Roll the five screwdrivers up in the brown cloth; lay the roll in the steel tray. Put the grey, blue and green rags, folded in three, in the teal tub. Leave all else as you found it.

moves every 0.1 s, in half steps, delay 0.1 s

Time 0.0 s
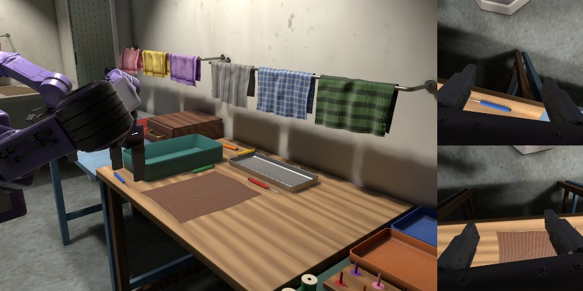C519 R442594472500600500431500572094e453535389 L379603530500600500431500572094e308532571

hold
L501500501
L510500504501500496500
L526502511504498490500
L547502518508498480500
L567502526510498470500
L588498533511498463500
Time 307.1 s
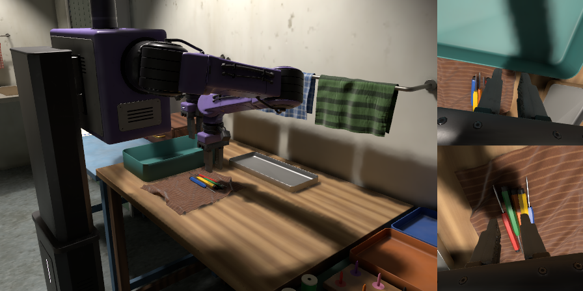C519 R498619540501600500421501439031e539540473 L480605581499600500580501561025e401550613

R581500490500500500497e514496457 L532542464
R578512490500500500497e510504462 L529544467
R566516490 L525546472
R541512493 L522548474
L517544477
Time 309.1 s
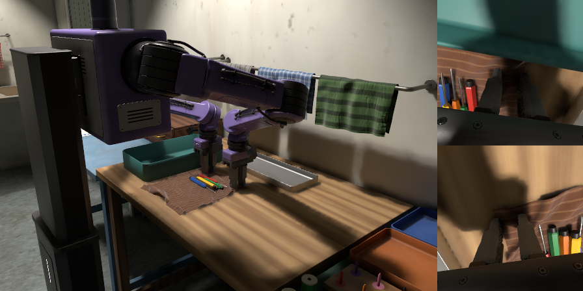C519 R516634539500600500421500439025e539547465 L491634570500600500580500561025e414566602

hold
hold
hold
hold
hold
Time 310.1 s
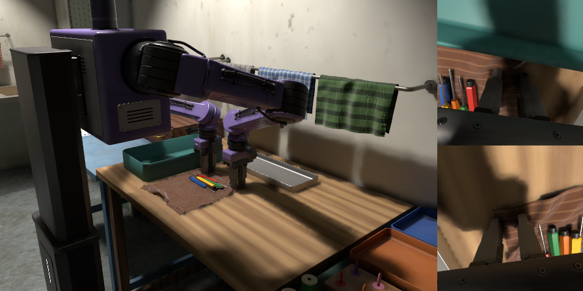C519 R516634539500600500421500439025e539547465 L490634570500600500580500561025e414566602

R497502497500500500497 L496500499500500500497
R497502497 L496500499
R496502499500500500497 L496502499500502500497
L497502497
R497502497500500500497 L497500497500500500497
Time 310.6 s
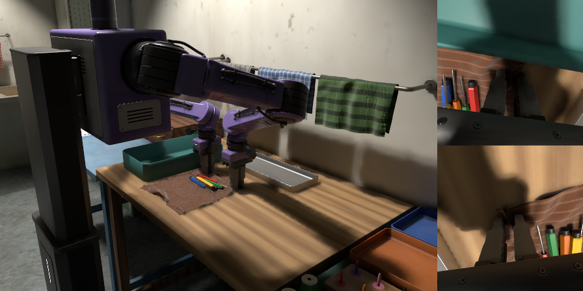C519 R515634538500600500421501439016e540547465 L490634570500600500580500560017e414566603

R496502496 L497500497
R496502496500500500497 L496502499500500500497
hold
R497502497500500500497 L497502497500500500497
R497502497 L497500497
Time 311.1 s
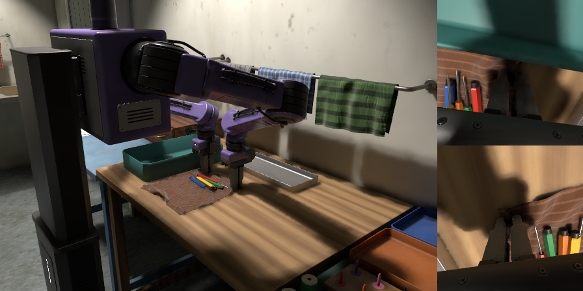C519 R514634538501600500421501439005e540547465 L489634569500600500580500560006e413566603

R497502497499500501497 L497500497500500500497
R497502497 L496502499
R496502499 L497502497e496506496
R494502497 L497502497
hold
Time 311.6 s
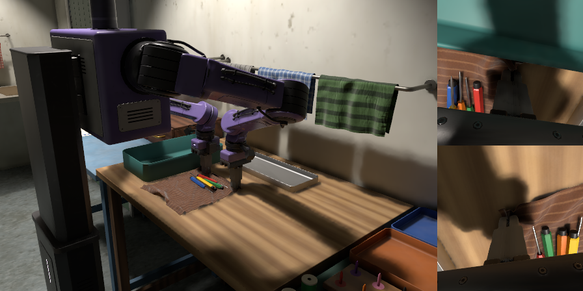C519 R514634537500600500421500439002e540546464 L488634569500600500580500560002e413566603

R499502499500500500506 L499500499500500500506
hold
hold
hold
hold
hold
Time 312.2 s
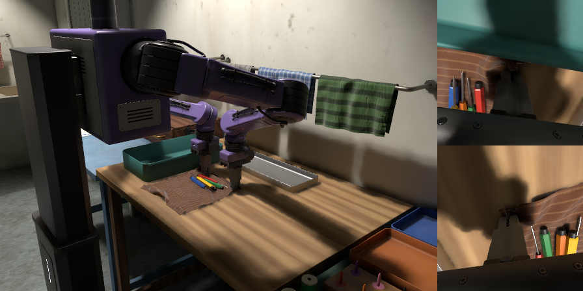C519 R513634537500600500421500439002e540546464 L488634569500600500580500560003e412566603

R499492499503500494500e501502493 L499492501503500497500
R500482497507500490500 L497482500507500490500
R499474496511500486500 L494476497511500486500
R496472496513500484500 L493474496513500484500
R491474494514500483500 L491474494514500483500
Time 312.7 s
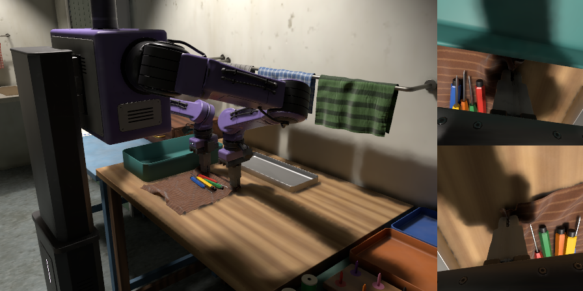C519 R513632537505600504421506439002e540546463 L488632569505600504580494560003e410565604

R490476493514500480500 L490474493514500483500
R489478492514500480500 L489478492514500480500e475502503
R487480490515500479500 L489480492515500479500e475504500
R487482490517500480500 L487482490515500479500e473506499
R487484490517500480500 L486484489517500480500
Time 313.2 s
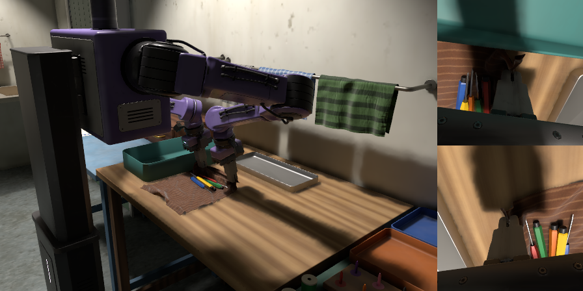C519 R511627535520597515423525441002e542543460 L486626567519597514577476559003e405565605

R487486490515500479500 L486488489517500480500
R486490489515500479500e496516499 L486490489518500479500
R484492487517500477500e494520500 L486492489517500477500
R483496486517500477500 L483494489517500477500
R483496486517500477500 L482496487517500480500
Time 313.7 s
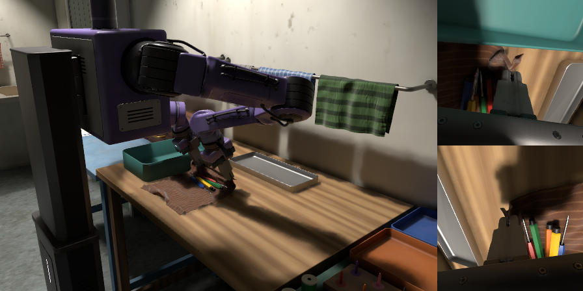C519 R508624533535590526429544445002e541545459 L483623565535590527572456554003e400566605

R483496486515500479500 L483496486517500480500
R483498486515500479500 L483498486515500479500
R482500487515500479500 L483500486517500477500
R483502489518500479500 L482502487517500477500
R483504486518500479500 L482504487518500479500
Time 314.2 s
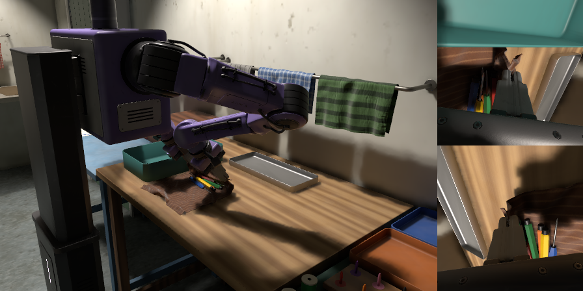C519 R504623530549579537438562452002e539550462 L479623562549579537563438547003e396568603

R483506486518500479500 L483506486517500480500e499512490
R483508486515500479500 L483508486515500482500e527496504
L489506492511500486500e533488510
R494504497504500493500 Le524490507
hold
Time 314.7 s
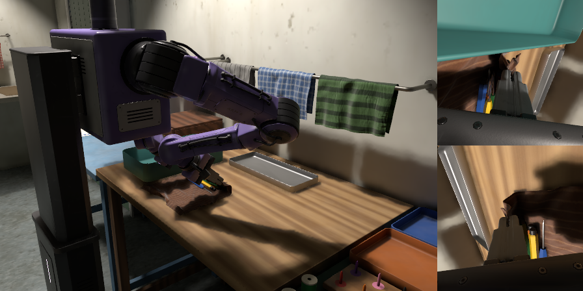C519 R500624527561565546449576460002e535558463 L475624559561565546552424539003e398569603

hold
hold
hold
hold
hold
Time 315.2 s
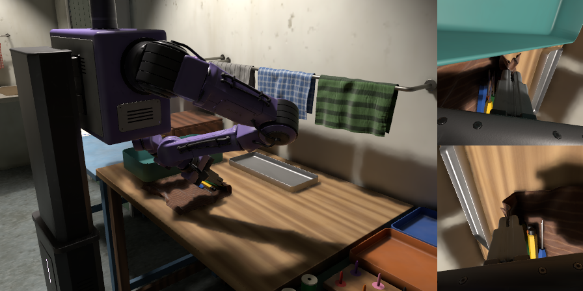C519 R500624527561564546450577460002e535559463 L475624559561564547552423538003e399569603

hold
hold
hold
hold
hold
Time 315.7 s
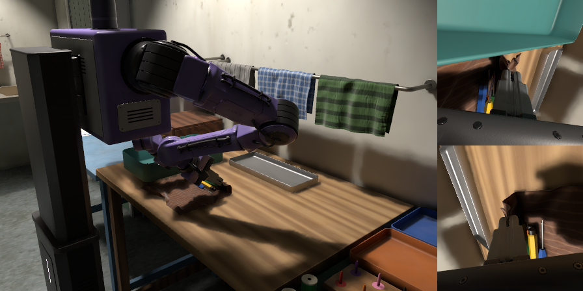C519 R500624527561564546449577460002e535559463 L475624559561564546552423538003e399569603

hold
hold
hold
hold
hold
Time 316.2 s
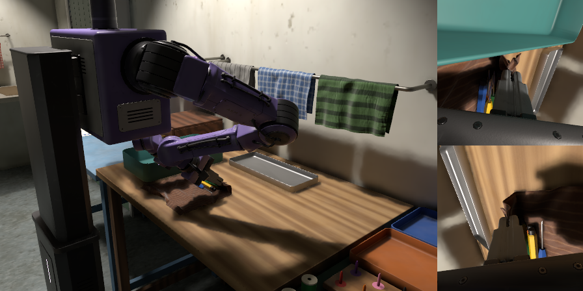C519 R500624527561564546449577460002e535559463 L475624559561564546552423538003e399569603

hold
hold
hold
hold
hold
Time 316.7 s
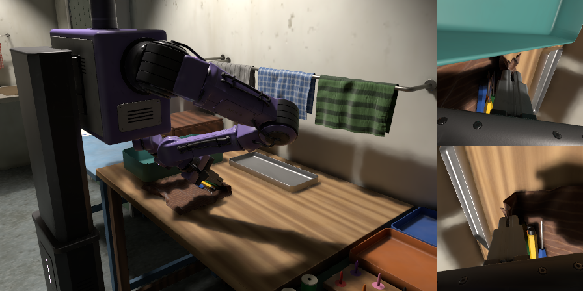C519 R500624527561564546449577460002e535559463 L475624559561564546552423538003e399569603

hold
hold
hold
hold
hold
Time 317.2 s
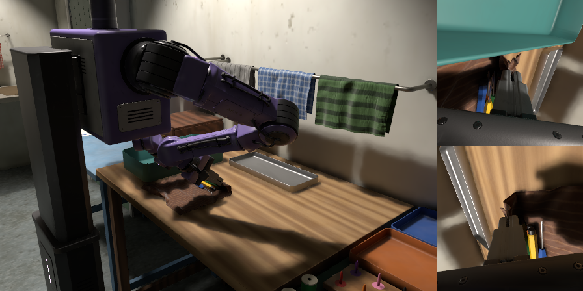C519 R500624527561564546449577460002e535559463 L475624559561564546552423538003e399569603

hold
hold
hold
hold
hold
hold
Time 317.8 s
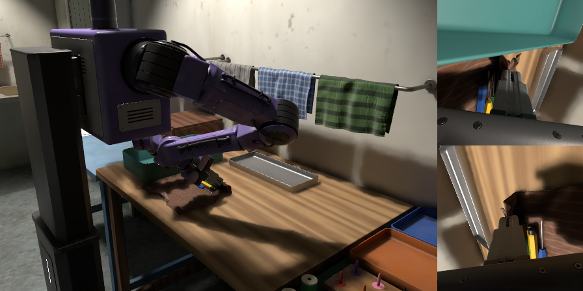C519 R500624527561564546449577460002e535559463 L475624559561564546552423538003e399569603

hold
hold
hold
hold
hold
hold
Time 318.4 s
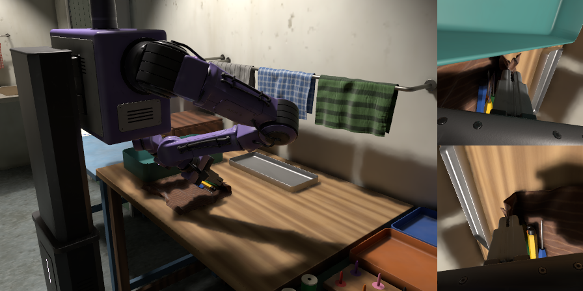C519 R500624527561564546449577460002e535559463 L475624559561564546552423538003e399569603

hold
hold
hold
hold
hold
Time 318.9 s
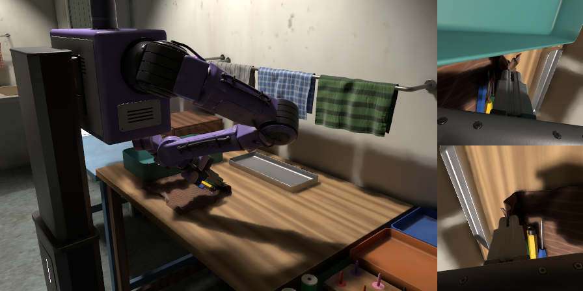C519 R500624527561564546449577460002e535559463 L475624559561564546552423538003e399569603

hold
hold
hold
hold
hold
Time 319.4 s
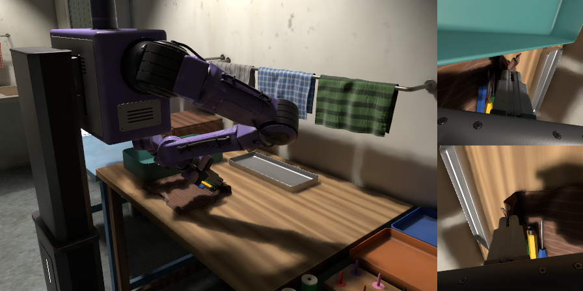C519 R500624527561564546449577460002e535559463 L475624559561564546552423538003e399569603

hold
hold
hold
hold
hold
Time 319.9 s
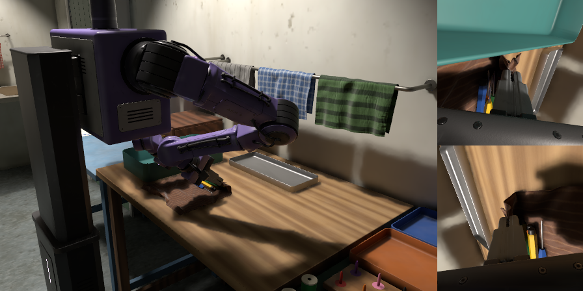C519 R500624527561564546449577460002e535559463 L475624559561564546552423538003e399569603

hold
hold
hold
hold
hold
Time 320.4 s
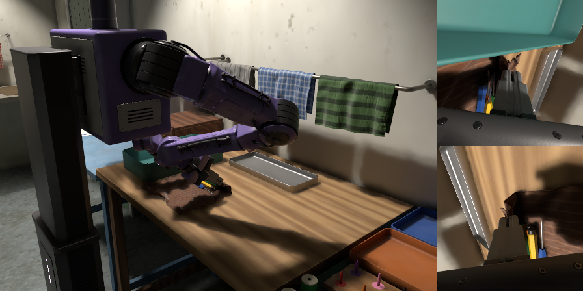C519 R500624527561564546449577460002e535559463 L475624559561564546552423538003e399569603

hold
hold
hold
hold
hold
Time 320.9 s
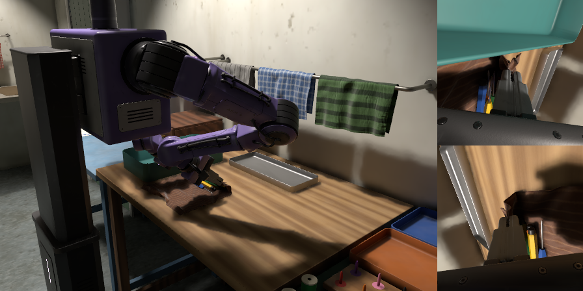C519 R500624527561564546449577460002e535559463 L475624559561564546552423538003e399569603

hold
hold
hold
hold
hold
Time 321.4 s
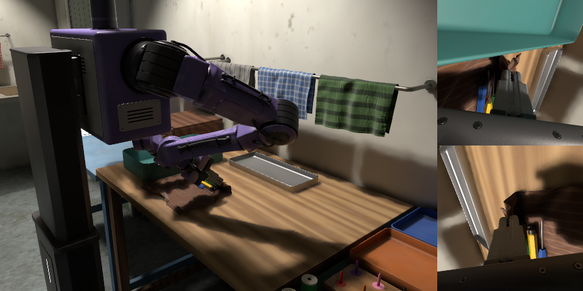C519 R500624527561564546449577460002e535559463 L475624559561564546552423538003e399569603

hold
hold
hold
hold
hold
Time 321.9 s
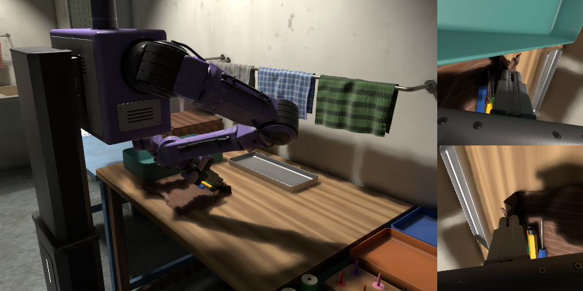C519 R500624527561564546449577460002e535559463 L475624559561564546552423538003e399569603

hold
hold
hold
hold
hold
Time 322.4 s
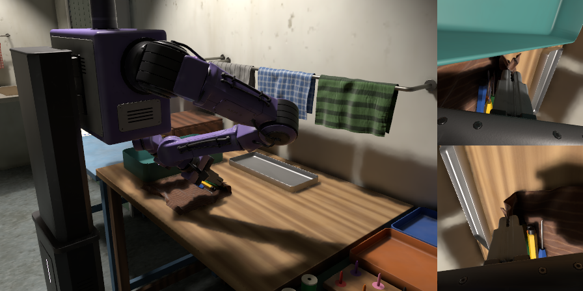C519 R500624527561564546449577460002e535559463 L475624559561564546552423538003e399569603

hold
hold
hold
hold
hold
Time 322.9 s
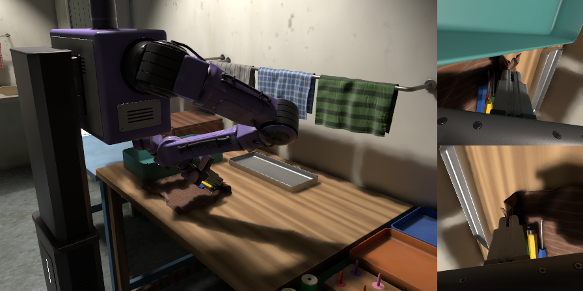C519 R500624527561564546449577460002e535559463 L475624559561564546552423538003e399569603

hold
hold
hold
hold
hold
hold
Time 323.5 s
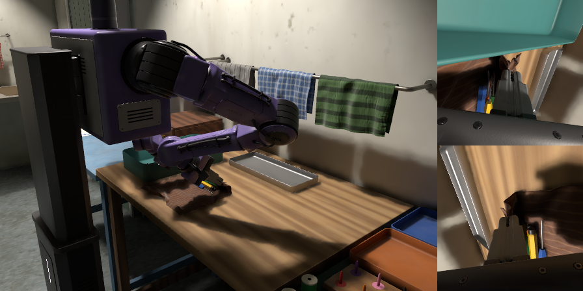C519 R500624527561564546449577460002e535559463 L475624559561564546552423538003e399569603

hold
hold
hold
hold
hold
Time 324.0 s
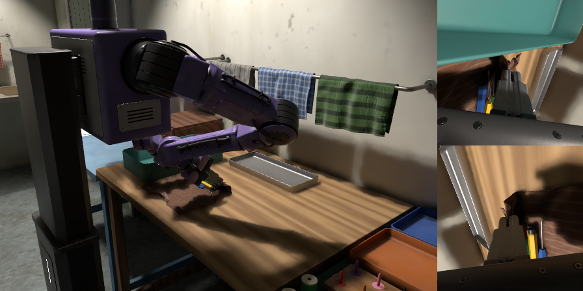C519 R500624527561564546449577460002e535559463 L475624559561564546552423538003e399569603

hold
hold
hold
hold
hold
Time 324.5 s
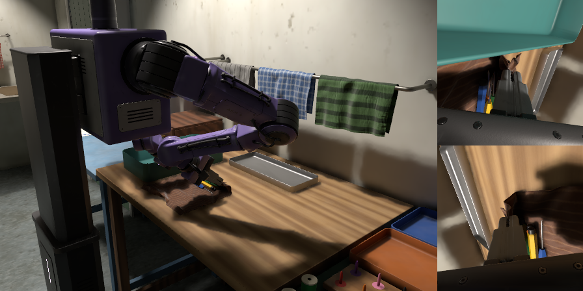C519 R500624527561564546449577460002e535559463 L475624559561564546552423538003e399569603

hold
hold
hold
hold
hold
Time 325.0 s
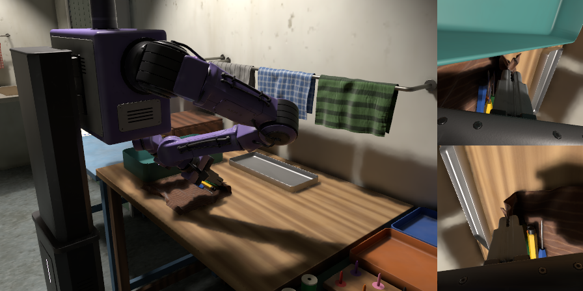C519 R500624527561564546449577460002e535559463 L475624559561564546552423538003e399569603

hold
hold
hold
hold
hold
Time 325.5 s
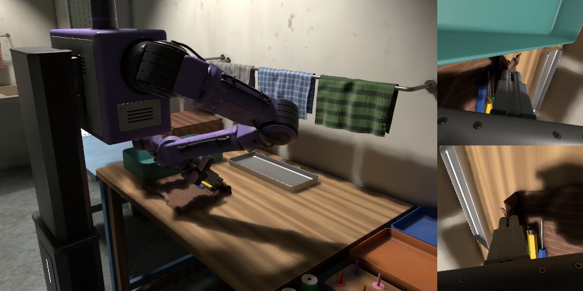C519 R500624527561564546449577460002e535559463 L475624559561564546552423538003e399569603

hold
hold
hold
hold
hold
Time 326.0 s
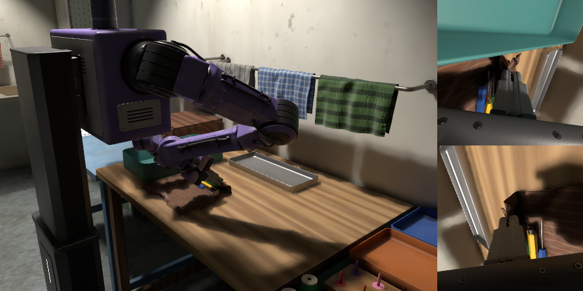C519 R500624527561564546449577460002e535559463 L475624559561564546552423538003e399569603

hold
hold
hold
hold
hold
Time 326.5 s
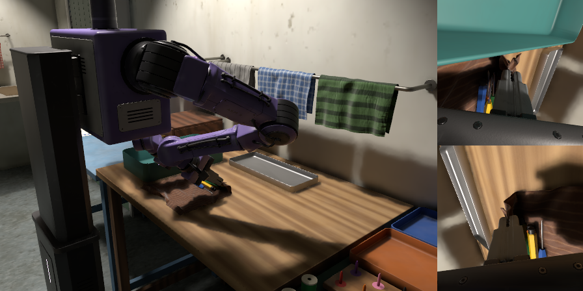C519 R500624527561564546449577460002e535559463 L475624559561564546552423538003e399569603

hold
hold
hold
hold
hold
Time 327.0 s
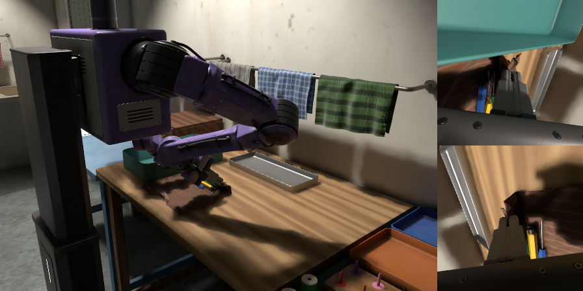C519 R500624527561564546449577460002e535559463 L475624559561564546552423538003e399569603

hold
hold
hold
hold
hold
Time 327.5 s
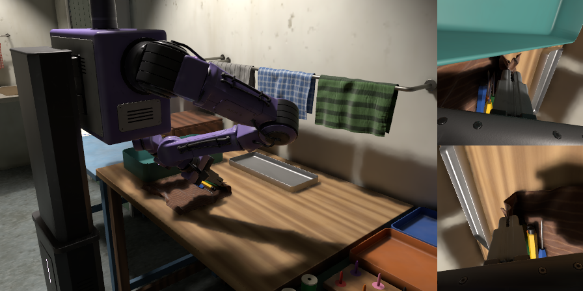C519 R500624527561564546449577460002e535559463 L475624559561564546552423538003e399569603

hold
hold
hold
hold
hold
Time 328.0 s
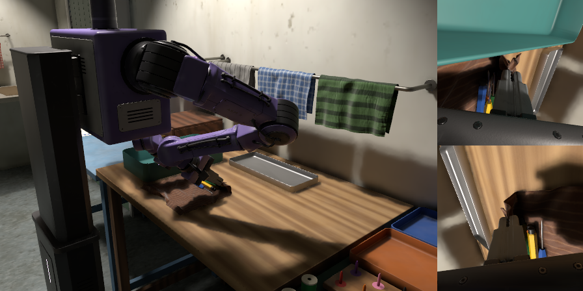C519 R500624527561564546449577460002e535559463 L475624559561564546552423538003e399569603

hold
hold
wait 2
R491502492499500504500 L491504492497500503500
R483506486497500506510 L484506487494500506510e504496501
R482506485496500507506 L483506486494500506507e510494504
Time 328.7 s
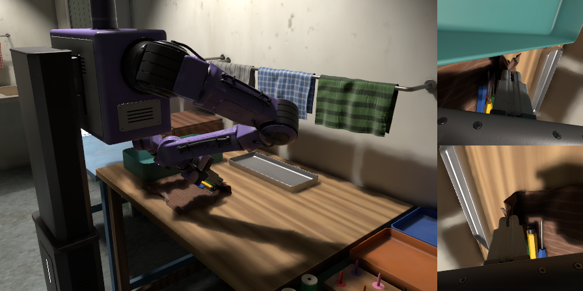C519 R500624527561565546449576460002e535559463 L474624559561565546552424539003e399569603

R486502489496500504507 L487502490496500504508e513490507
R491498494496500504500 L490498493497500506500e513492507
R493496493496500504508 L491496494496500507503e511490506
R491496492493502510500 L489494492493500510500
R486494489490502513500e504496490 L486494489490500513500
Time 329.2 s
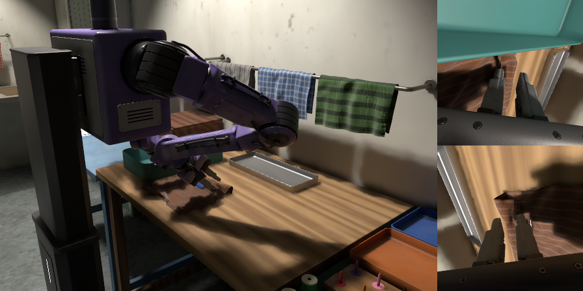C519 R497625524557569544445572458020e535559462 L471625556557570543556428542021e401567604

R480494486487500516500e506496489 L482496485487500516500
R477496483486500517500 L480496483486500517500
R479496485485500518500 L479496485485500518500
R482496485485500521503 L482496487485500521503
R484496487482500524500 L484496487482500524500
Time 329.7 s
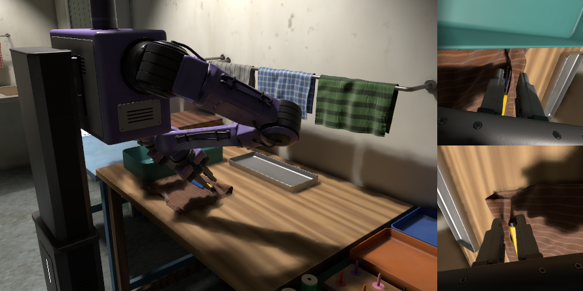C519 R493624521549579537438561452020e536558460 L467624553549579537563439548021e400566605

R486496489479500527500 L486496489479500527500
R487494490478500528500 L487494490478500528500
R489494492476500530504e511478483 L489494492478500531500e504484510
R489494492476500530500 L489494492478500531500
R489496492478500531500 L489496492478500528500
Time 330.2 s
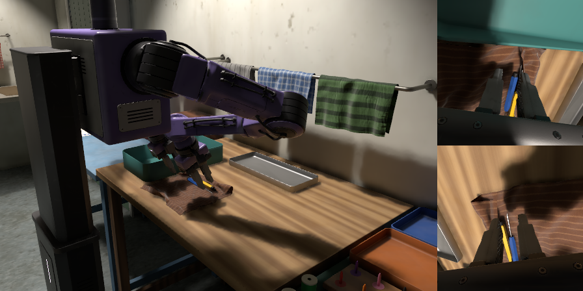C519 R490623518532592523427539444024e539553458 L464623551531592523574461555024e401562607

R490494493479500530500 L489494492478500528500
R490494493478500528500 L491494492478498528500
R491492492478500528500 L491494492476500530500
R490494493479500527500e504494490 L491494492478500528500e510492504
R493494496486500520500 L493494496486500520500
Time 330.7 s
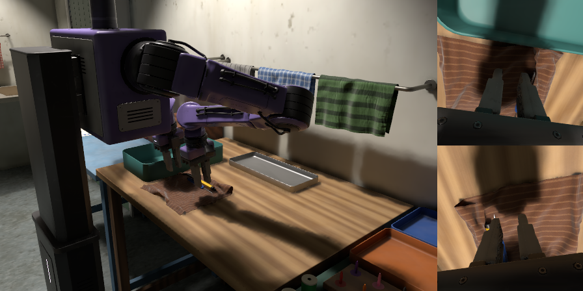C519 R487622517509599506421511439024e541548456 L462621549509599506579489560024e403558609

hold
R499498499
hold
hold
R518500510500500500505 L510498510501500501503
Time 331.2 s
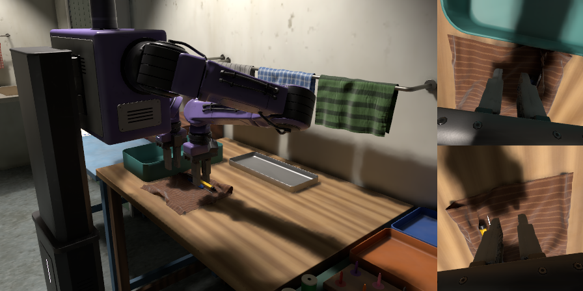C519 R486621516500600500421500439024e541548455 L461621548500600500580500560024e404557609

R537498520500500500509 L517494520501500501504
R550494527 L526490528503500503500
R551494528500500500504e501492496 L524490530504500504500
R550494529e503494494 L524488530
R550494529500500500505e501496496 L524490530506500503500
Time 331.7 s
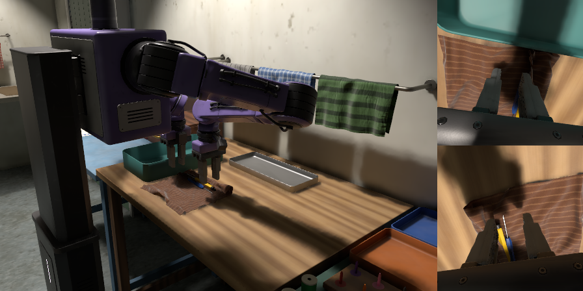C519 R495620521500600500421500439037e542546454 L465619553498600502580500560028e407555610

R551494528e501494499 L524490530506500503500
R548494528e501496499 L524490530506500503503
R534496520e501496501 L516492518
R516498510 L507496510
hold
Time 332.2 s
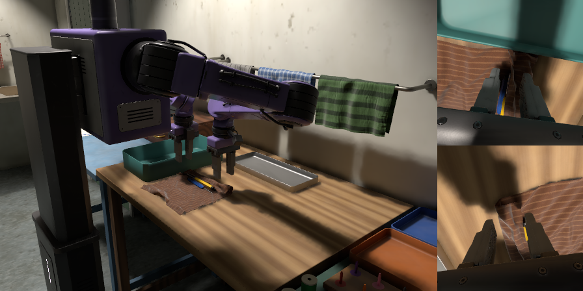C519 R504619526500600500421500439042e542545453 L470617559496600506580500560031e409553611

hold
hold
hold
hold
L497518503500494500500
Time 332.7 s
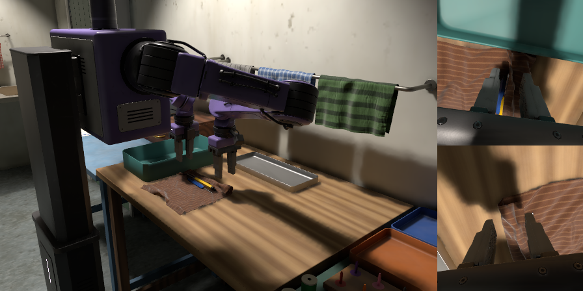C519 R505619526500600500421500439042e542545454 L470617559496600506580500560031e409553611

L493534504499490499497e483518494
L490544507497486500500e479522493
L492542506499484499500
L493540504499486499500
L496536501499490499500
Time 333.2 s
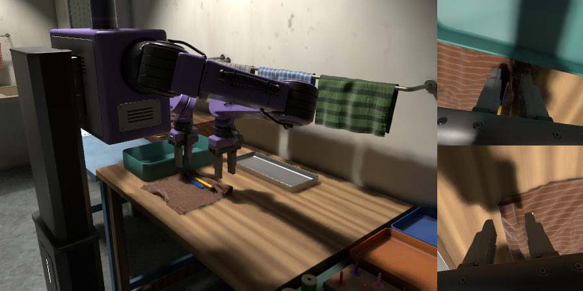C519 R505619526500600500421500439042e542545454 L468624560496600504575500566028e406556610

L497532503
L499528501
L500526500
L500522500
L500514500
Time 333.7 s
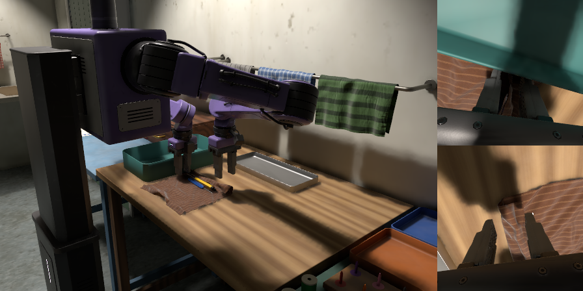C519 R505619526500600500421500439042e542545454 L468631560496600504572500569028e405559609

hold
hold
hold
hold
L500500500
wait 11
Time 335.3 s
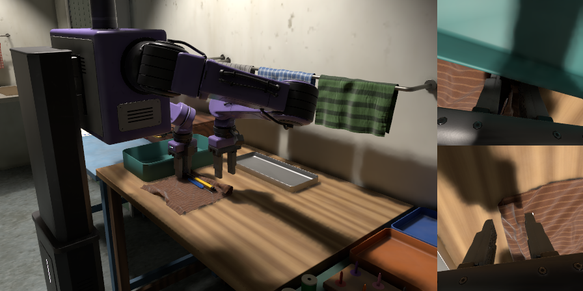C519 R505619526500600500421500439042e542545454 L468633560496600503572500569028e405559608

hold
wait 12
L500500500500500500497
L501500501e497506497
L501500501500500500497
L503500503
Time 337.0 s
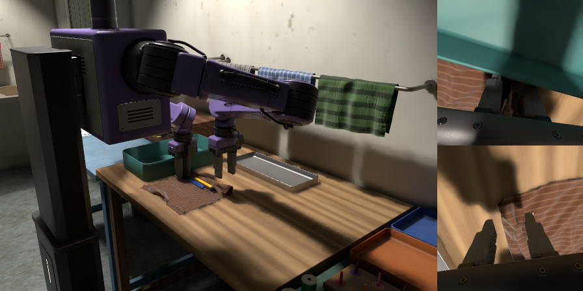C519 R505619526500600500421500439042e542545454 L468633560496600503572500569022e405559608

L501500501500500500497
L501500501
L501500501500500500497
hold
L503500500500500500497
